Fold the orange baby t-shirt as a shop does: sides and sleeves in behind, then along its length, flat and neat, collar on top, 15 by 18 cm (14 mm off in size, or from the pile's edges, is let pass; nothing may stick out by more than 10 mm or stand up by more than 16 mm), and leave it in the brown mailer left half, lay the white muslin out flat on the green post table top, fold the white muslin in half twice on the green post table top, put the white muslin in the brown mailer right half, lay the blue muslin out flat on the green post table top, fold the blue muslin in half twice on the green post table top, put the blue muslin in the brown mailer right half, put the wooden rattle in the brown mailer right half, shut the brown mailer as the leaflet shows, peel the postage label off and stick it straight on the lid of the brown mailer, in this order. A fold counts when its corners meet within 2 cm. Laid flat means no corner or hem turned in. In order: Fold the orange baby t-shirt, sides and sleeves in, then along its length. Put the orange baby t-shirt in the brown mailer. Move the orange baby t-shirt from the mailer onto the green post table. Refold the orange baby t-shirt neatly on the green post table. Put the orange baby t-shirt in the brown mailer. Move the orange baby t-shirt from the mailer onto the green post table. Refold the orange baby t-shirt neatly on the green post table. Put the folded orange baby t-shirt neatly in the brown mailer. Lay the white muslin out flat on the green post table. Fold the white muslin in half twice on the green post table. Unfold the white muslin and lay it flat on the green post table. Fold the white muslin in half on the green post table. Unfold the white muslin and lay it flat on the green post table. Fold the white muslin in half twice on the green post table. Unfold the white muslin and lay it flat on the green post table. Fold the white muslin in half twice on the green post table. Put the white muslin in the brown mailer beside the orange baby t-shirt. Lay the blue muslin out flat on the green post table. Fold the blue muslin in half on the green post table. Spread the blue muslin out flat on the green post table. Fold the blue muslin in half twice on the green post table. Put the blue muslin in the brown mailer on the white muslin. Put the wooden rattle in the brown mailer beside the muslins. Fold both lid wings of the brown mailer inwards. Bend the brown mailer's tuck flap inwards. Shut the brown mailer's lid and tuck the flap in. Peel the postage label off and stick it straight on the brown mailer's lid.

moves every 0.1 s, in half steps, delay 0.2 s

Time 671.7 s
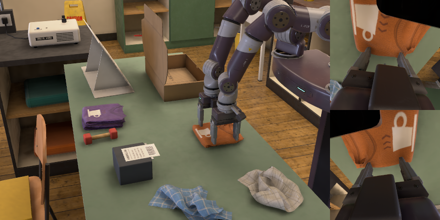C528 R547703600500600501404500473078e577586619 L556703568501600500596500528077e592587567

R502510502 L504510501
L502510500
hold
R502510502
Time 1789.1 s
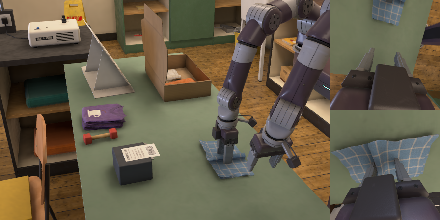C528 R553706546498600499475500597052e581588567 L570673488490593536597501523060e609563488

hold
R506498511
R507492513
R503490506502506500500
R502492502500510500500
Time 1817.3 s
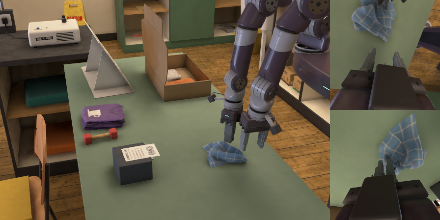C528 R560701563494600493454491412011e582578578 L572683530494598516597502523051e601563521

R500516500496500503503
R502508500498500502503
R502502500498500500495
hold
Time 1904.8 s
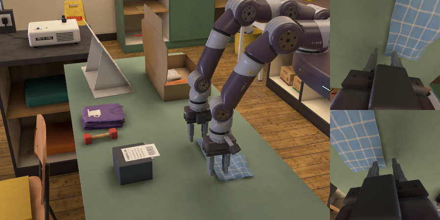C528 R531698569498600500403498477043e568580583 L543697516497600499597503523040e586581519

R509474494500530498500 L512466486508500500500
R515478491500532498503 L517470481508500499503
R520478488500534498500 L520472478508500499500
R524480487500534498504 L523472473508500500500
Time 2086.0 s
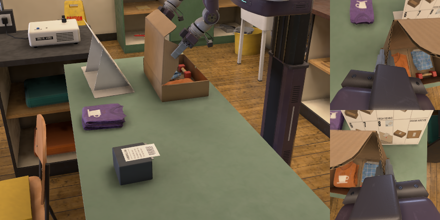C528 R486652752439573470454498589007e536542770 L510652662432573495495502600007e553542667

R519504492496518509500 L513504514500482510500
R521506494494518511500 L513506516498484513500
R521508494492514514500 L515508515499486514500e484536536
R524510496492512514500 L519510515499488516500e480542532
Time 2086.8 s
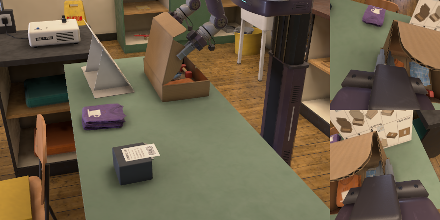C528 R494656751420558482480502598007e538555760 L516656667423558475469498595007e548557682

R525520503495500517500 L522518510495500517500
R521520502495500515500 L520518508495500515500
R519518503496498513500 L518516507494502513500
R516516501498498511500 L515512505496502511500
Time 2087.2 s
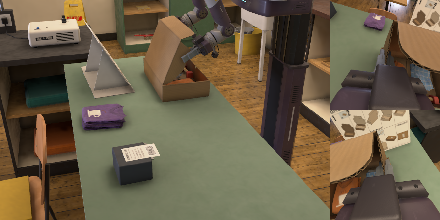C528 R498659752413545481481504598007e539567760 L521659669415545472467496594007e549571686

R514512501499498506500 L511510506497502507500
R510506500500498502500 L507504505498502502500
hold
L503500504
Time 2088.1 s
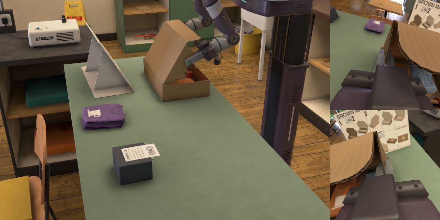C528 R501662752409535480480504598007e540575760 L523662669411536471468496595007e550579687

R510510500501500504500 L507506505499502504500
R510510500500498502500 L507506505499502504500
R510510500500498502500 L507506505499502504500
R512510500501498504500 L507506507499502504500
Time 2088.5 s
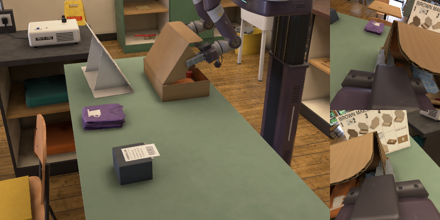C528 R502664753407531480480505598007e541579760 L525664670410531471468496595007e551584688

R512510498501498504500 L507506507499502504500
R510510498500500502500 L507506507499502504500
R510510498500500502500 L507506505499502504500
R510510498501498504500 L507506505499502504500
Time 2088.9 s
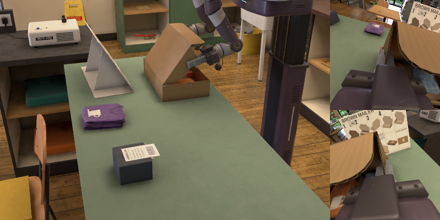C528 R504665753406526479480505598007e543584760 L526666670408526470468495595007e552588689

R510512500501498504500 L507508507497502505500
R510512500501498504500 L507508507497502505500
R510510498501498504500 L507506505499502504500
R510510498500498502500 L505506505499502504500
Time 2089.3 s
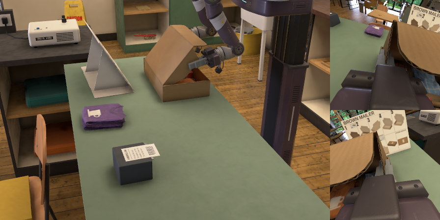C528 R505667753404520479480506598007e544589761 L527668670407521470468495595007e554593691

R510512498500498502500 L505508505499502504500
R510512500501498504500 L505508505497502505500
R510512500501500504500 L505508505497502505500
R508510499501500504500 L505506505499504504500
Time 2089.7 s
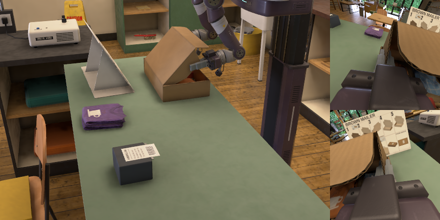C528 R506669753404515478479506598007e546594761 L528669671406516469468495595007e556598692

R508510499501498504500 L505506505499502504500
R508512499501498504500 L505508505499502504500
R508512499 L505508505497502505500
R508512499502498502500 L507508505496502503500
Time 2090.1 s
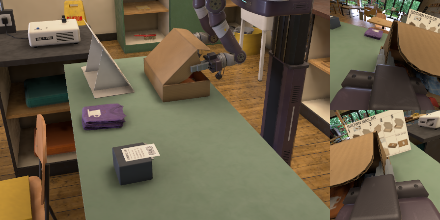C528 R507671754403510478479506598007e547599761 L529671671405511469469494595007e558603692

R508512499501498504500 L505508505499502504500
R508512499501500504500 L505508505499502504500
R508512499501500504500 L505508505499502504500e514514499
R508512499501498504500 L505508505499502504500e518512497
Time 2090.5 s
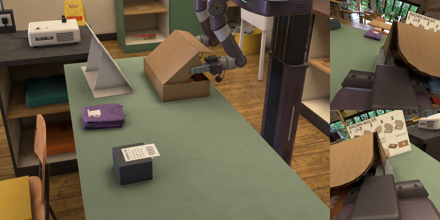C528 R508673754403506478479507598007e549603762 L530673671405506469469494595007e560607693

R508510500503498504500 L505508505496502503500e518510497
R508510500503500504500e517514503 L505508505496502503500
R508512499501500504500e523516504 L505508505499502504500
R508508499e513510502
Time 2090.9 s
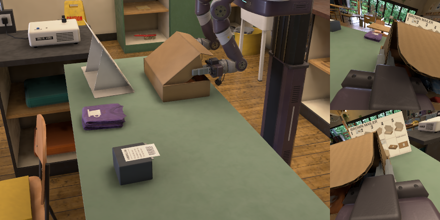C528 R508675754402501478478506597007e552608763 L531675671405501469469494595007e564610693

hold
hold
hold
hold
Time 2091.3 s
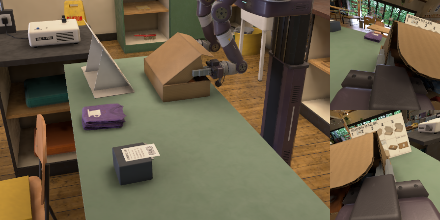C528 R509675754402499478478507597007e553609763 L531676671405500469469494595007e565612693

R506504499502500498515
hold
hold
R502498500502500500500
R504498501
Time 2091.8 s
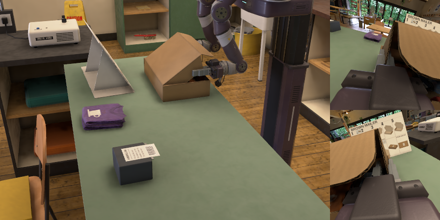C528 R509676754402500478478507597022e554609763 L531676672405500469469494595007e565611693

R515500503504500499500
R528500509506502501503e522498500
R541498513508504500500e532500498
R552498517509504496500
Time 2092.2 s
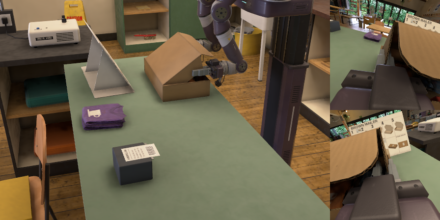C528 R512676755402501479479504598025e556609763 L531676672405501470470494595006e565611693

R563500521506500489500
R562500527505496485500
R538498538509494484500 L502500500
R509494549512492486504
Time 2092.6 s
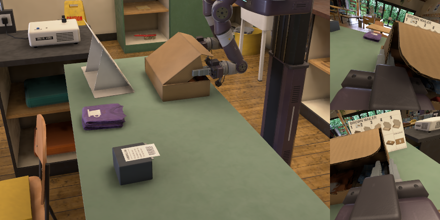C528 R525676759403510479479500598025e559607765 L531676672405500470470494595006e565611692

R497488558512492488500
R493482560515492491504
R494480546516490489500
R499478527519490484504 L504500497500500500500
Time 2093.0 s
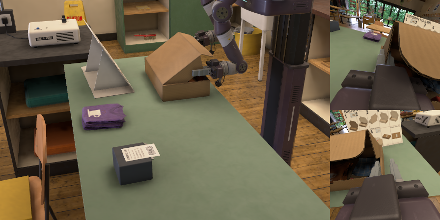C528 R525675772405522477474492596033e557598796 L531676672404500470470494595006e566612692

R499472514523490481500
R498466509523490479504
R495462507522490477500e464414503 Le501500504
R497462507524490477504
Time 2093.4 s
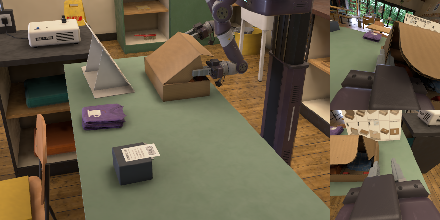C528 R525669776412539475466481592041e556582804 L531676672404500471471494595006e566612692

R499462504525490479500
R500462502523492479500
R502466500523488481500
R503468495524484485504
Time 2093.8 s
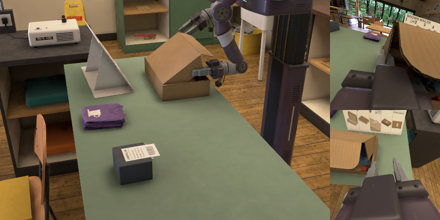C528 R525661778422558478456473585045e550563800 L531676672404500471471494595006e566612692

R506468489524482485500
R507466482522480486500
R510466476522478486500
R511468471522478486505
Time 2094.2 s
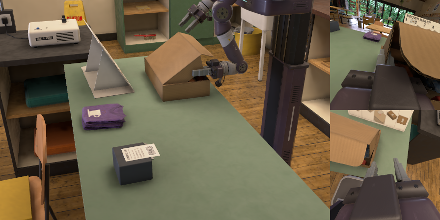C528 R526654775432571480441465573049e549547793 L531676672404500471471494595006e566612692

R512472467522480488500
R512476465522480488500
R511480463522478486500
R511486461522478486503
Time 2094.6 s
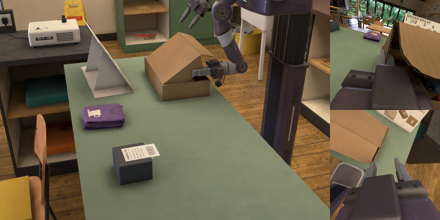C528 R528648769443580483427460556054e550534779 L531676672404500471471494595006e566612692

R513492459520478488500
R510498457519476490500
R509500451517472493500
R510500445515470493500
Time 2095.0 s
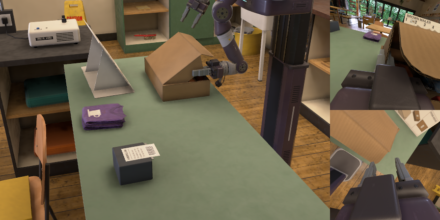C528 R530647760454588487415461536057e553527766 L531676672404500471471494595006e566612692

R511500441515472493500
R509500439515472495503
R509500439513470493500
R511500439513470493500
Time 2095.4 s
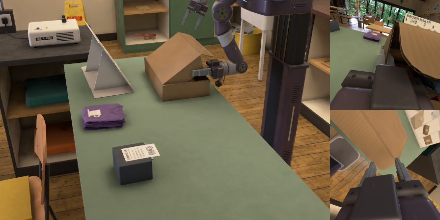C528 R532647747461591489408462511060e557525754 L531676672404500471471494595006e566612692

R511502441513474493500
R512506443511476494500
R511518449509478496500
R510526455506482497500
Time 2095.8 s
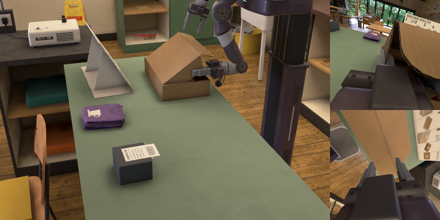C528 R534648734468594492406467488060e559525743 L531676672404500471471494595006e566612692

R507526464504486497500
R505520473502490500500
R505510485502494500500
R503500495500498500500
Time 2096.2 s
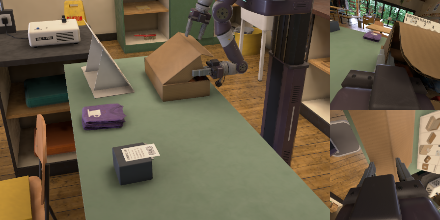C528 R536654725470595492408469476060e559530735 L531676672404500471471494595006e566612692

R502498502
hold
hold
R500502500
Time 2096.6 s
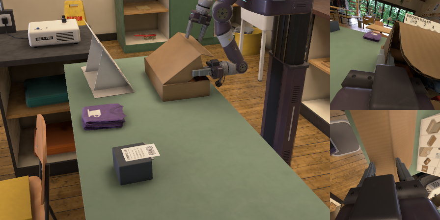C528 R536654725470595492408469475060e559531735 L531676672404500471471494595006e566612692

R498506500
R498508500
R500508502
R500506502
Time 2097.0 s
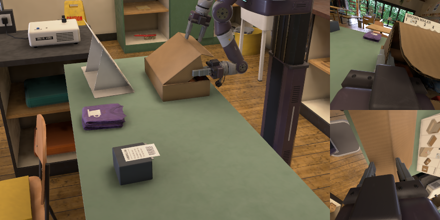C528 R535656725470595492408469475060e558532734 L531676672404500471471494595006e566612692

R498506500
R498508500
R500506502 L502498500500498500515
R502504502
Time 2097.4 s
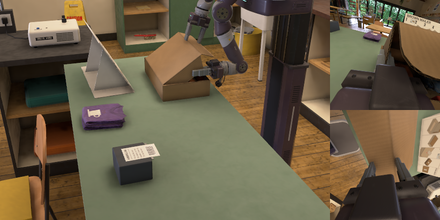C528 R534658725470595492408469476060e557534734 L531676672404500471471494595006e566612692

hold
hold
hold
L513500504498500498500
L528500507497500494503
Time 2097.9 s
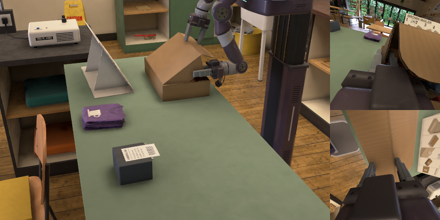C528 R534658725470595492408469475060e557534734 L531676672405500470470494595021e566612693

L543500510496500491500
L555500512495500487500
L565500512499504484500
L567498508503508483500
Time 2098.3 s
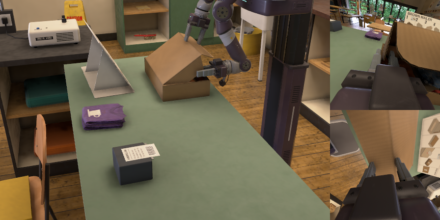C528 R534658725470595492408469475060e557534734 L538676673405505470470498595024e568611699

L552496494503510485500
L529496482504510487500
L520498476504510491500
L516494475505510493500
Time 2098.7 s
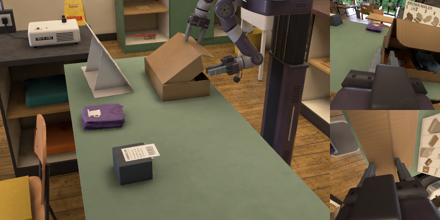C528 R534658725470595492408469475060e557534734 L550676673405518476475501597024e572607689

L512488475503510495500
L509486474501512496500
L507486472501514496500
L505484471501516494500
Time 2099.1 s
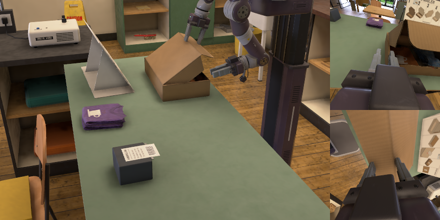C528 R534658725470595492408469475060e557534734 L554676666405525482481500598024e584602653

L496482470500520488500
L489480472499526482497
L478476472498528480500
L468476471498526480500
